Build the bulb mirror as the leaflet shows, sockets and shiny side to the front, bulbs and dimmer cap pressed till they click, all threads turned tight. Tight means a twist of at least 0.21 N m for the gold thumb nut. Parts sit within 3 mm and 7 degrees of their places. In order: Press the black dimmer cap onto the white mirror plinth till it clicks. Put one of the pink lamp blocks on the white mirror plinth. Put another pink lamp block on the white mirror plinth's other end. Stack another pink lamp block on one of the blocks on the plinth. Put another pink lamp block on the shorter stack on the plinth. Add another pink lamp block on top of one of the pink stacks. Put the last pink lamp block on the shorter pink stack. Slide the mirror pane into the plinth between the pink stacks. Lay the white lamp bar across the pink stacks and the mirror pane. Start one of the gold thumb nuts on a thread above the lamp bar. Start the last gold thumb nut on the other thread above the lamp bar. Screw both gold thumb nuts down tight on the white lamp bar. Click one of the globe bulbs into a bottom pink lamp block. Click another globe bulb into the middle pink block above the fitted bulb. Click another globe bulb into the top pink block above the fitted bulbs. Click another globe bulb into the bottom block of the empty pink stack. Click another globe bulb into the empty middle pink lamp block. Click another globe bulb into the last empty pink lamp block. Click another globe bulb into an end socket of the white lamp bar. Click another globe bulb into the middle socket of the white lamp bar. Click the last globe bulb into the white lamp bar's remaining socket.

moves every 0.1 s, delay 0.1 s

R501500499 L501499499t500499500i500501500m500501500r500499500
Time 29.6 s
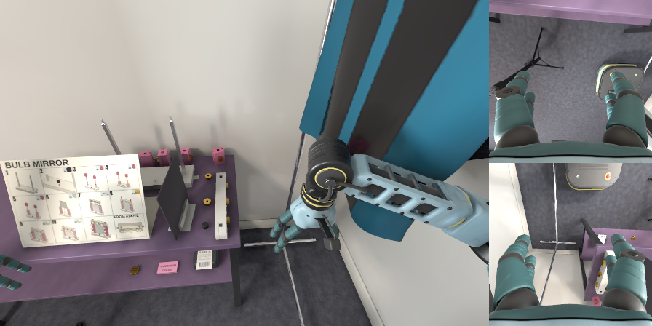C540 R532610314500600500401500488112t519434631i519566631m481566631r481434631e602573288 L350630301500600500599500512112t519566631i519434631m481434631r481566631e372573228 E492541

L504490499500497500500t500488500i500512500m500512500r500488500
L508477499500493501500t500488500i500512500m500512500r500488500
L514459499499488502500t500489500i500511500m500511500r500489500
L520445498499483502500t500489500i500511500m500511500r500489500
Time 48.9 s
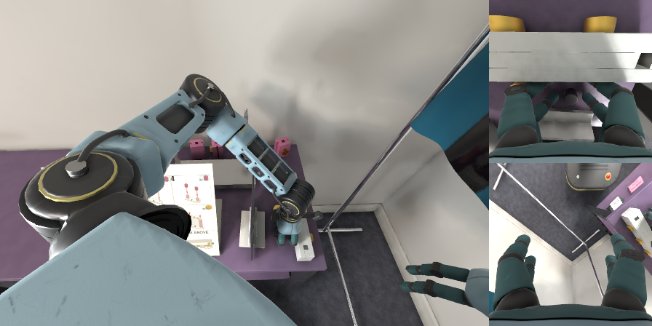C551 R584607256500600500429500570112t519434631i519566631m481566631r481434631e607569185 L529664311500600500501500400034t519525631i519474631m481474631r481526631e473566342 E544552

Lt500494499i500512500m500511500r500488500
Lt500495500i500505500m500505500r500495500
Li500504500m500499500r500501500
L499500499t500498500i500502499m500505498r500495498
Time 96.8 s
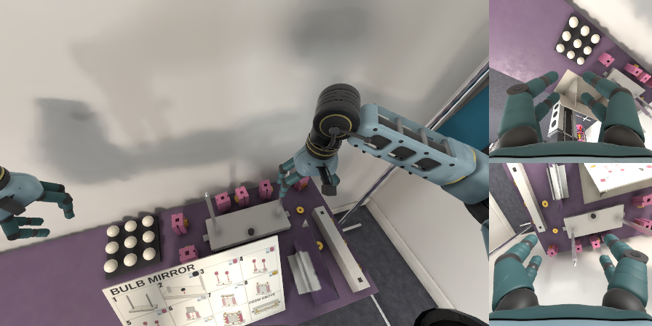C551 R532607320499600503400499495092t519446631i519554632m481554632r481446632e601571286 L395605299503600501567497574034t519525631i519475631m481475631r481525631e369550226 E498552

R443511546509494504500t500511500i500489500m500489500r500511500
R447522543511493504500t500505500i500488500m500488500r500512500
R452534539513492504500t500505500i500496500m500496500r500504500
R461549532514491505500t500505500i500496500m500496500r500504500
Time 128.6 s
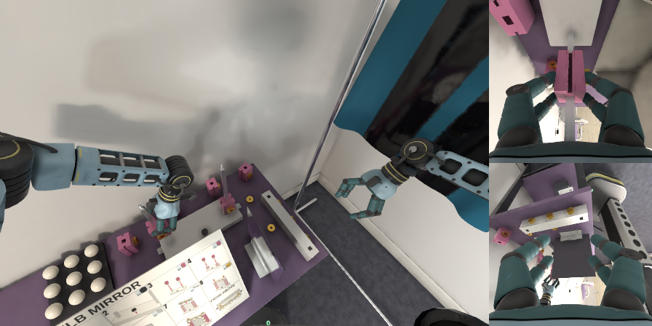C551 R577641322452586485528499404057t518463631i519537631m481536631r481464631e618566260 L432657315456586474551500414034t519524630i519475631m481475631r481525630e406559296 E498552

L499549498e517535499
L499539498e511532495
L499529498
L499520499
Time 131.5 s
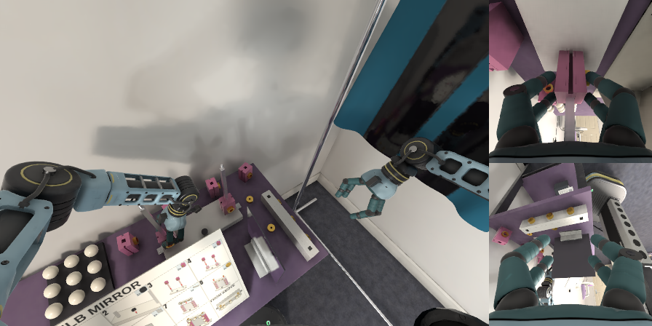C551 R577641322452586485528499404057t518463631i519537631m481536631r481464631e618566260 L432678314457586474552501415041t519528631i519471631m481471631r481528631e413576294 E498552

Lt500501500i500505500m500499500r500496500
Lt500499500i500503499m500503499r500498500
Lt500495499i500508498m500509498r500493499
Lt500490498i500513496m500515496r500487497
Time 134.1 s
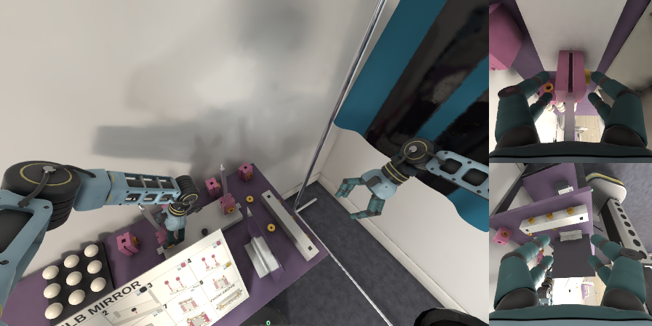C551 R577641322452586485528499404057t518463631i519537631m481536631r481464631e618566260 L433676315457586474552501414058t519537631i519463631m481463631r481537631e413575295 E498552

L531469519500501500500r500501500
L526461516500501499500
L518454512
L509448506501500499500
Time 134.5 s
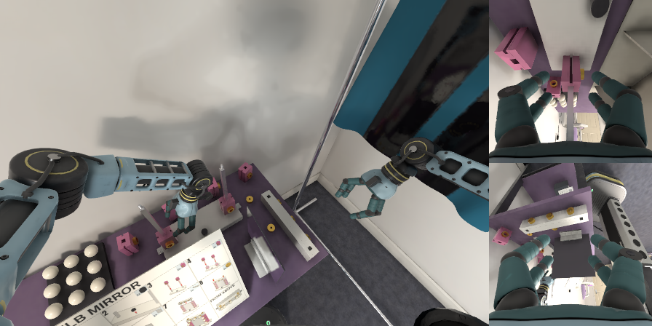C551 R577641322452586485528499404057t518463631i519537631m481536631r481464631e618566260 L443665321457587475551500414059t519538631i519462631m481462631r481538631e418571298 E498552

L503445503501499499500
L499443501
L499443501500498499500
L502447501501495497500
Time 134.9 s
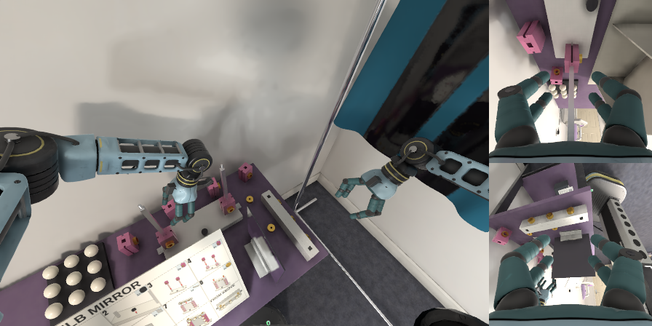C551 R577641322452586485528499404057t518463631i519537631m481536631r481464631e618566260 L445646323458588476551501414059t519538631i519462631m481462631r481538631e413561299 E498552

L507454502503491496500
L514474503506483493500
L521495503508475491500
L525511503508470489500
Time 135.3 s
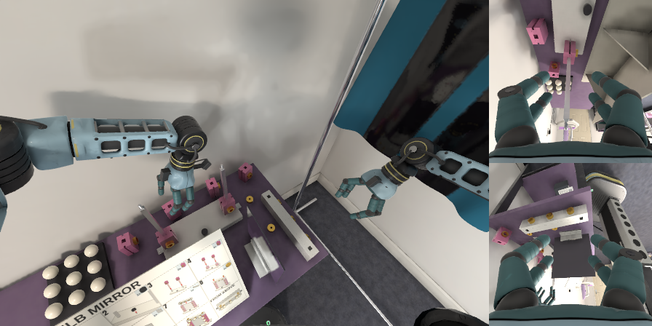C551 R577641322452586485528499404057t518463631i519537631m481536631r481464631e618566260 L448632324467591476562502422059t519538631i519462631m481462631r481538631e408553297 E498552

L526516503508468488500
L526517503507467488500
L524517503506466488500
L521517504504466488500
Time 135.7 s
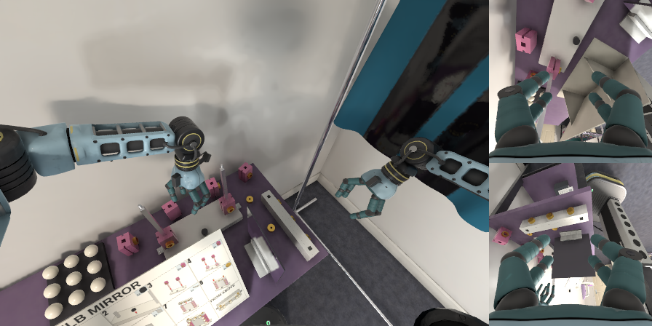C551 R577641322452586485528499404057t518463631i519537631m481536631r481464631e618566260 L458638325489596475587497450059t519538631i519462631m481462631r481538631e406557296 E498552

L518516505504466489500e491511493
L514516505503465490500e491510493
L510515506502465491500
L505515507500465491500
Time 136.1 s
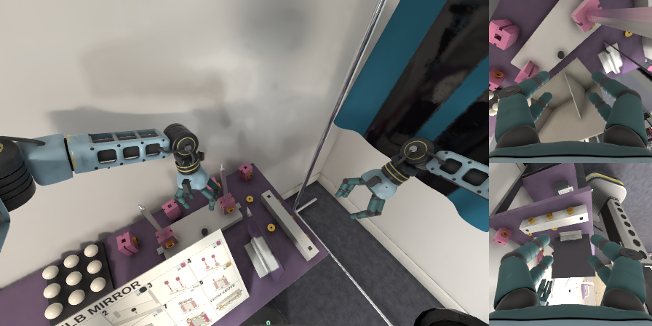C551 R577641322452586485528499404057t518463631i519537631m481536631r481464631e618566260 L465643327511597479599487489059t519538631i519462631m481462631r481538631e404561294 E498552

L501514508499465492500
L497513508498465492500
L494512508498465493500
L492512508497466493500
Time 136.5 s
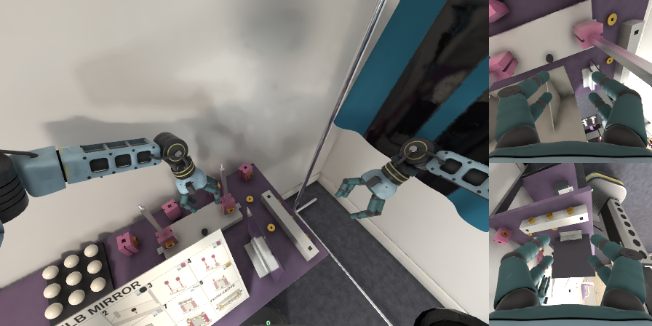C551 R577641322452586485528499404057t518463631i519537631m481536631r481464631e618566260 L466648331527595485593478531059t519538631i519462631m481462631r481538631e400565291 E498552

L491512509496466493500
L488512509495466493500
L485513508494466494500
L481514506493466494500
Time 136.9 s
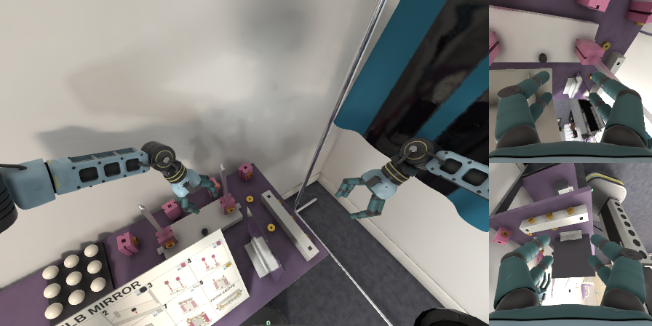C551 R577641322452586485528499404057t518463631i519537631m481536631r481464631e618566260 L464652334539592494570474566059t519538631i519462631m481462631r481538631e396568287 E498552

L477514505493466495500
L473515503493466496500e487503486
L469515503493466496500e487500487
L465516501493466497500e487500486
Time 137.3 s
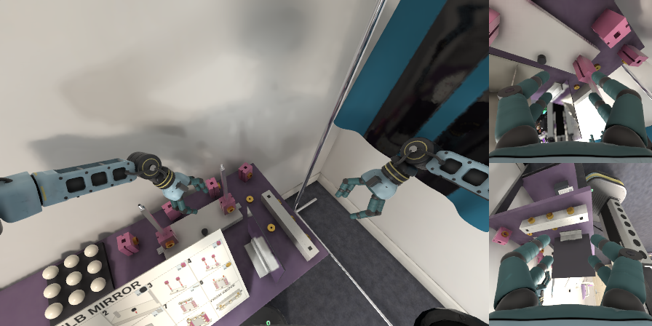C551 R577641322452586485528499404057t518463631i519537631m481536631r481464631e618566260 L456658337545589504536478591059t519538631i519462631m481462631r481538631e391570282 E498552

L461516499493465498500
L458517498493465498500
L457517498493465497500
L456517498494466496500
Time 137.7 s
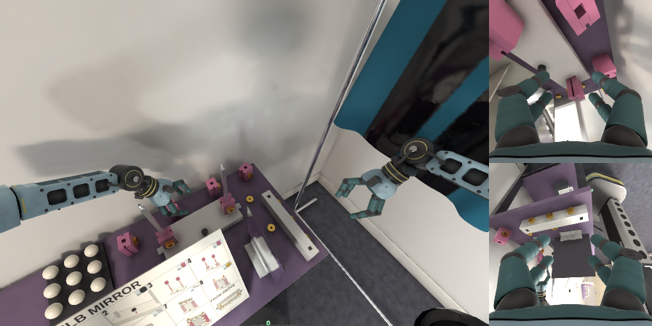C551 R577641322452586485528499404057t518463631i519537631m481536631r481464631e618566260 L442663338544589515494486599059t519538631i519462631m481462631r481538631e386570277 E498552

L456516498495466495500
L458516498495468495500
L462515498495470494500
L469512498496476495500
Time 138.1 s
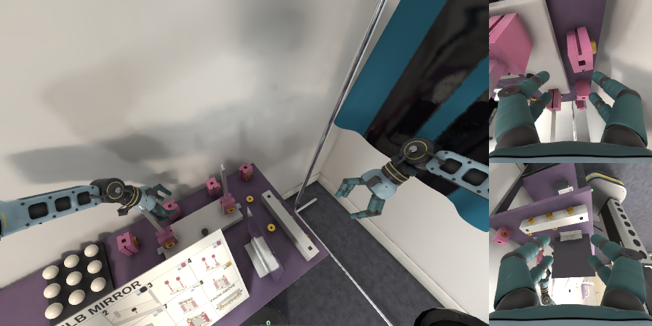C551 R577641322452586485528499404057t518463631i519537631m481536631r481464631e619566260 L428669338541588525455495589059t519538631i519462631m481462631r481538631e382571271 E498552

L477509498498482496500
L487505499499490498500
L494502499500495499500
hold
